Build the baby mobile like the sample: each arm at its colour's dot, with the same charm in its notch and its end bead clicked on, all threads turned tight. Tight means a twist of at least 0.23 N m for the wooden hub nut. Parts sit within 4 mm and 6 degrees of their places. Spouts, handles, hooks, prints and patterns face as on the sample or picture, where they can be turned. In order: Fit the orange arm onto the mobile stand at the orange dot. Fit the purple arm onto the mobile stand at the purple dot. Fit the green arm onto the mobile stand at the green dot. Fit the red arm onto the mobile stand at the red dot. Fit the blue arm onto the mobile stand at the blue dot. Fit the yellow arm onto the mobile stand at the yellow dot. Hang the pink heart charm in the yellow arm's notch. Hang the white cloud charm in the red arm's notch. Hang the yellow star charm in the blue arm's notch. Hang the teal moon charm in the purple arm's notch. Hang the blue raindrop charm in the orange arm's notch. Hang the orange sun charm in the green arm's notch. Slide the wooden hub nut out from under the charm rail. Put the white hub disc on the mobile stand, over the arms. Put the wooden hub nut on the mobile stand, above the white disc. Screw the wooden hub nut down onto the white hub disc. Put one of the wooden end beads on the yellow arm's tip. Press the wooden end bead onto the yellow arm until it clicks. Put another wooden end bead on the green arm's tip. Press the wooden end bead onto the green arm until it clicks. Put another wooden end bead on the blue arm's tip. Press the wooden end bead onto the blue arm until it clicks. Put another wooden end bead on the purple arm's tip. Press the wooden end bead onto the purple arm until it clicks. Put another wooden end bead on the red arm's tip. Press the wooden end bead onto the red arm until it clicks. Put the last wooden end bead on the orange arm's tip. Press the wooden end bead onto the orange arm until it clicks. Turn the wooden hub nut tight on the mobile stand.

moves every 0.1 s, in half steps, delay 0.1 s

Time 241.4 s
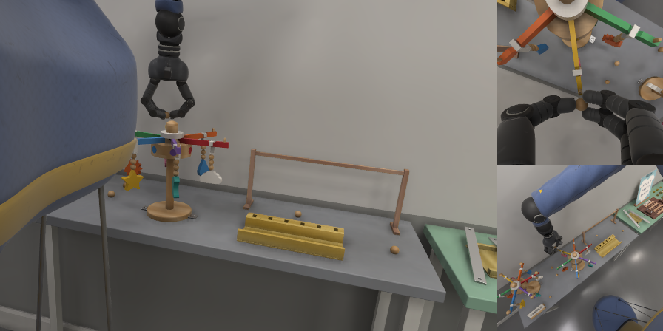C515 R442542521498599511401499489008t500482658i515513659m485514661e526418454

R501508486
R499510490
R497510494
R498510498
R498508500
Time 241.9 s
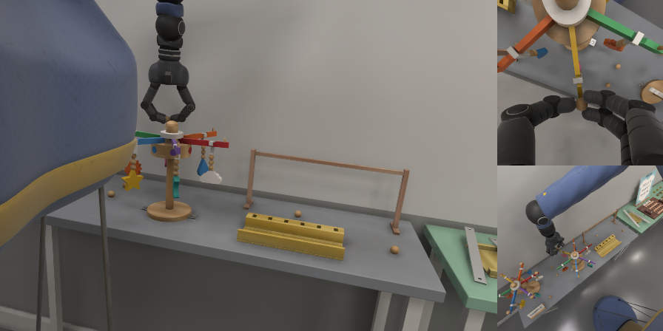C515 R442545519498599510401499489008t500482658i515513659m485514661e528419454

R498506500
hold
hold
hold
R496498498
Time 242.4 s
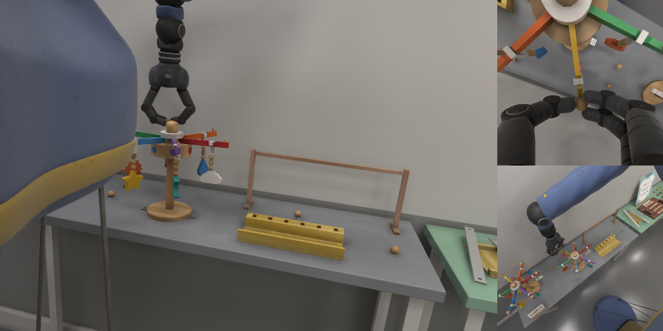C515 R442547519498599510401499489008t500482658i515513659m485514661e528421454

hold
Rt500501500m500496498
hold
Rm500497499
Rm500499500
Rt500500499i500501500m500501500
Rt500498499i500503500m500503500
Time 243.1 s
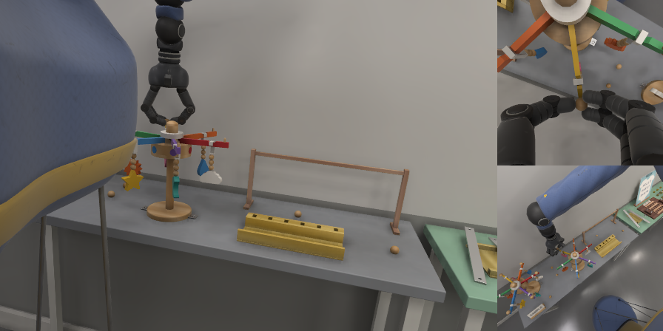C515 R442547519498599510401499489008t500482659i515513659m485514661e528421454

Rt500496500i500504500m500504500
Rt500495500i500505500m500505500
Ri500506500m500506499
hold
Ri500503501
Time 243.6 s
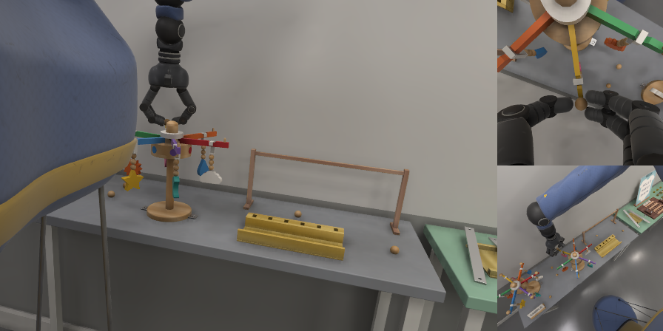C515 R442547519498599510401499489020t500477658i515519659m485520660e528421454

Rm500501500
R498496498500498500500
R498494500500492500500t500501500i500501500
R498490500500482500500
R498484498498464498500e494480497
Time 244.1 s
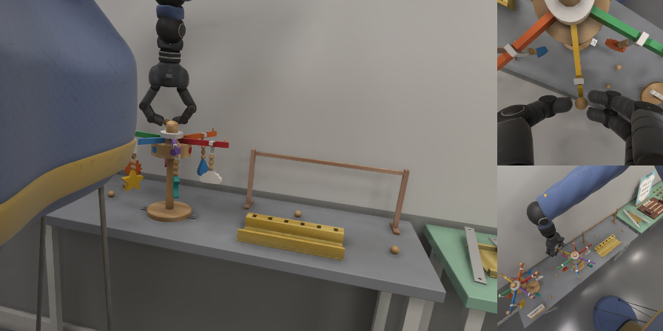C515 R442546519497599510401499483022t500477658i515521660m485522660e528420454

R498480496496446498500e490472497
R496480496496430498500e488470497
R497480494494418495500e484466497
R497484490494410495500e474464500
R497486488497408494500e470462499
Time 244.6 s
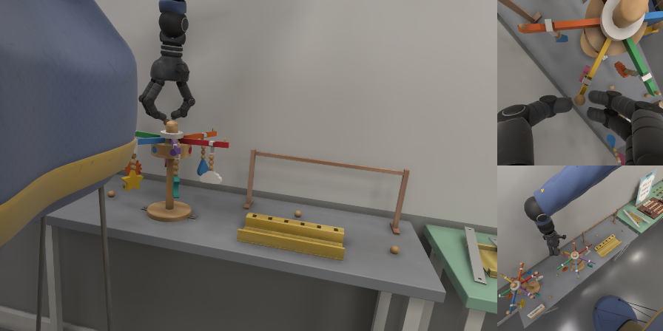C515 R442542517496600504432500426022t500477658i515522660m485522660e524410452

R497492486497408494500e466464501
R498496482499412494500e466466501
R496500482499424494500e470472501
R496504482500440496500e476482502
R497510488500462498500
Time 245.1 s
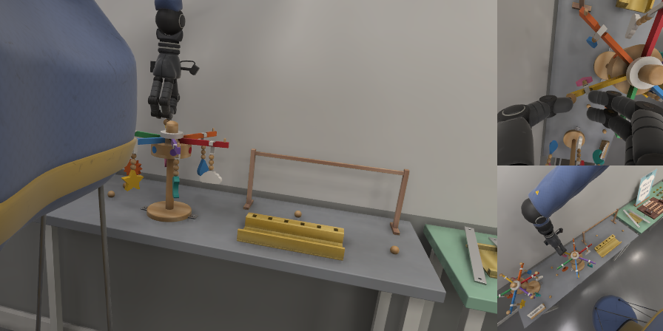C515 R442542513499600500499500400022t500477658i515522660m485522660e517401452

R499512494500482498500
R498516498500494498500
R498520498
R498526498
R498530496t500498503
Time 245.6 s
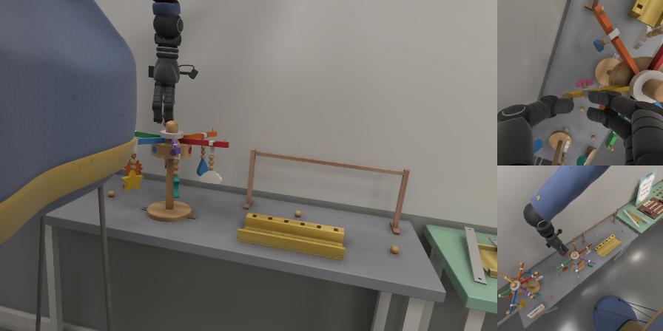C515 R442545513500600501508501400019t500480654i515522660m485522660e516402453

R498530496t500496506
R498530496t500495507
Rt500493509
R501524494t500491510
R501514492t500490512
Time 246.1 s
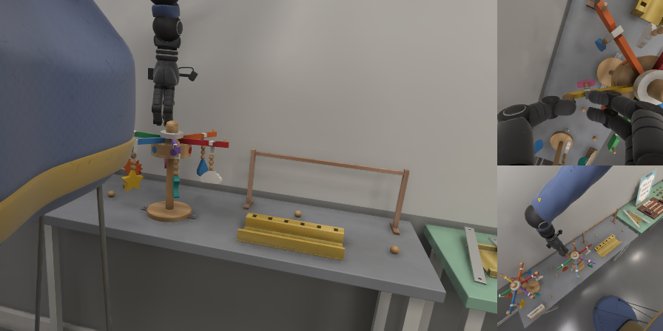C515 R442546513500600503508503400017t500482651i515522660m485522660e516403453

R501504494t500488513
R500494496t500488513
R500484498t500487512
R498478500t500487510
R498478500
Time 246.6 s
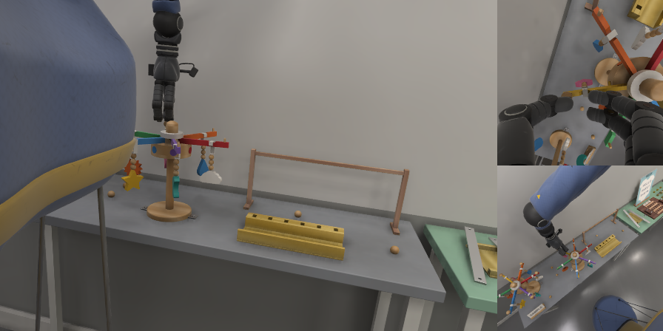C515 R442542513500600501508501400024t500475663i515522660m485522660e516401452

R496482498t500494502
R498484498t500498499
R498488498t500506495e496496500
R498490498t500508493e496496500
Rt500507494
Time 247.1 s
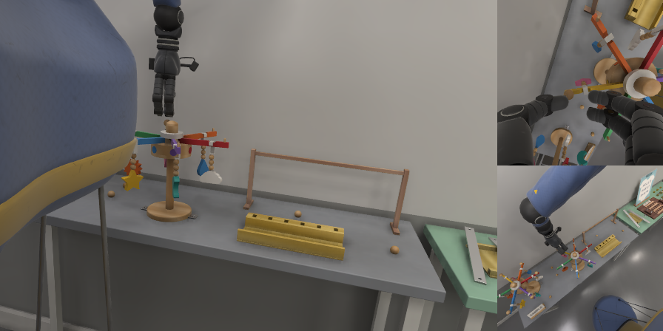C515 R442539513500600500507500400026t500473662i515522660m485522660e516398451

hold
Rt500502499
hold
R496498498
hold
R496500500t500498500i500502500m500502500
R488504505
R475512512i500502500m500502500
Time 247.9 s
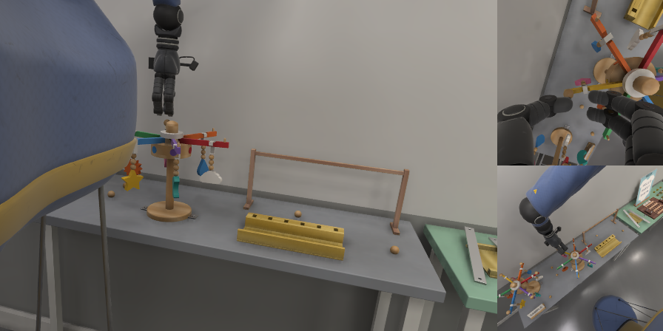C515 R442539513500600500507500400023t500477659i515522660m485522660e516398451

R456526524500498500500
R439542535
R428560542
R426576542e420568539
R433590534502498500500e421576537
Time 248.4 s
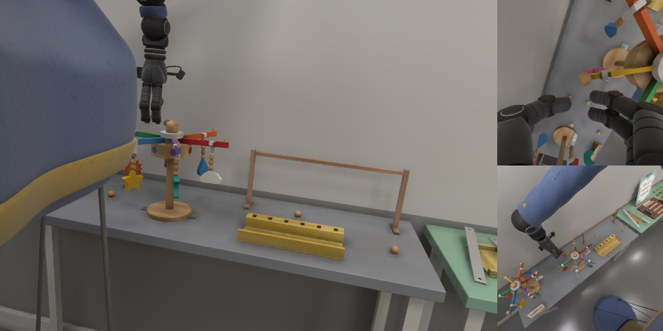C515 R430548520500600499508499400026t500475659i515524660m485524660e503407458

R442598525
R448608516502498500500
R453612510502498500500
R457604506e464610519
R465590505504498500500e485612513
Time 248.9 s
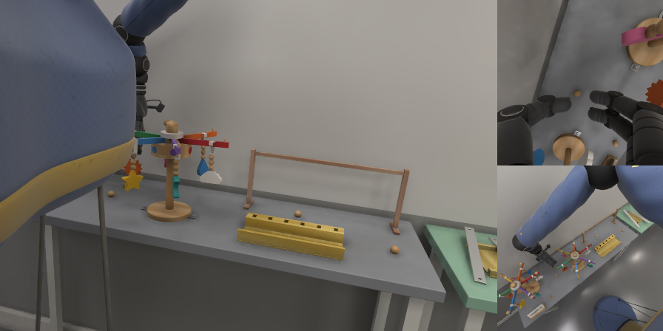C515 R415575527500600499509499400026t500475659i515524660m485524660e485428466

R478570502e495600508
R486550501502498500500e492568505
R492528501e490538503
R494518497
R498508498
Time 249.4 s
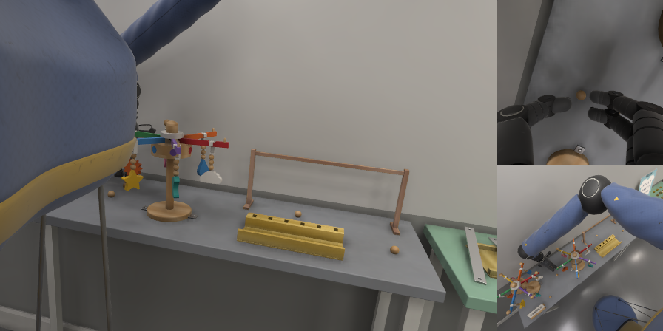C515 R409593528500600500511500401026t500475659i515524660m485524660e482449468

R500502500
hold
hold
R500498498
hold
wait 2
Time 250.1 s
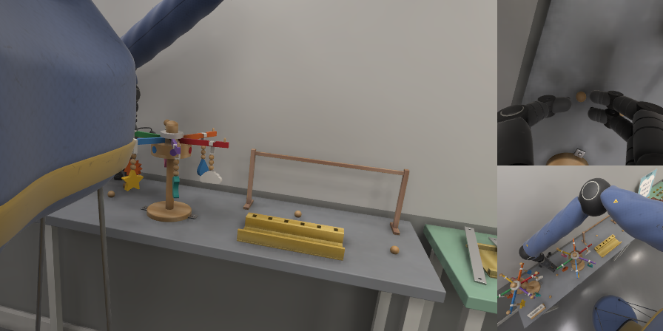C515 R410593528500600500511500401026t500475659i515524660m485524660e482449468

R498502498
R498508498
R498516498
R498522500
R498526498
R498526498t500505500i500496500m500496500e496540500
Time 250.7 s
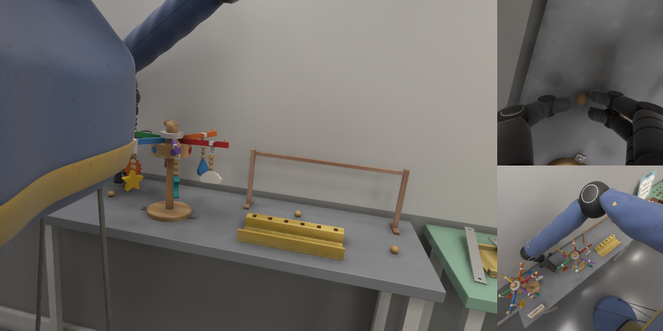C515 R410598528500600500511500401026t500475659i515524660m485524660e481453468

R498518498t500506500i500495500m500495500
R500512498i500495500m500495500
R498506498t500504500i500495500m500495500
Ri500495500m500495500
Rt500503500i500495500m500495500
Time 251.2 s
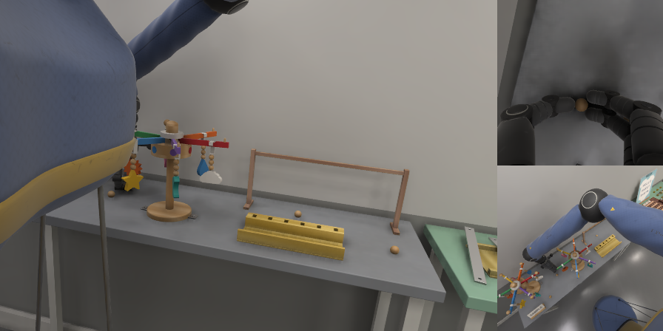C515 R410602528500600500511500401015t500481659i515518660m485518660e481457468

Rt500503500i500495500m500495500
Rt500498500i500495500m500501500
Ri500495500m500501500
Rt500501499i500500499m500499499
Rt500504499i500500499m500497499
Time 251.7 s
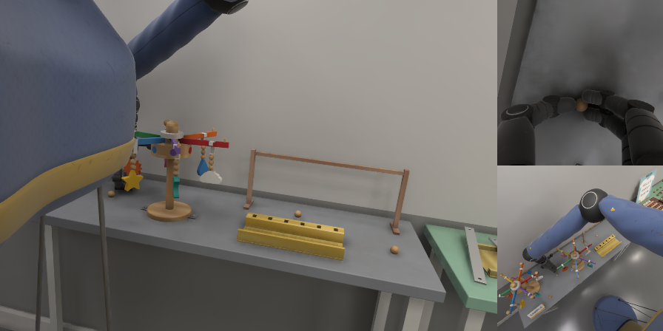C515 R410602528500600500511500401010t500481659i515511660m485516660e481457468

hold
hold
R500496498t500502499i500499499
R500492498
R498482498
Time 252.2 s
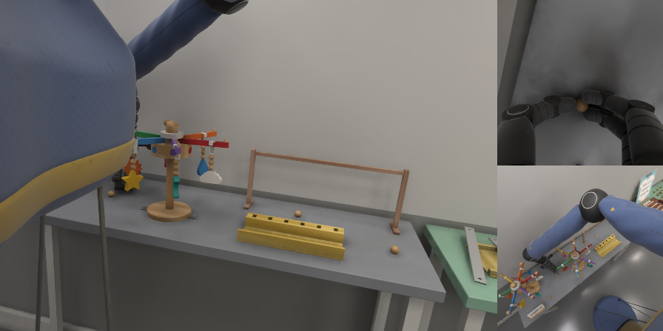C515 R410602528500600500511500401008t500483658i515512659m485515660e481457468

R498470498
R499448494
R501428488
R502406480
R504392472500500502500
